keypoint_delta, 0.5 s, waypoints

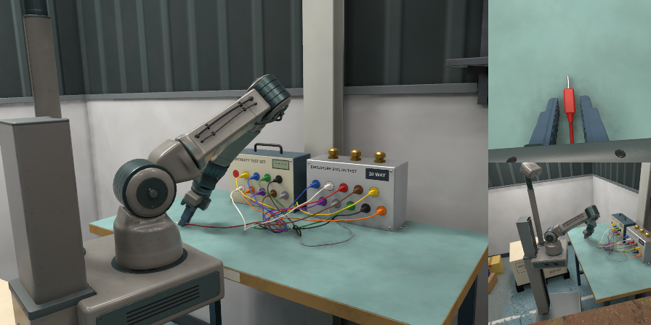R -214 434 1342, -48 86 17, 34 0 94, 24. Base. Camera 450, -1 18 98, 100 4 0

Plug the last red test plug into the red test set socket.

R498502500508500522492500478
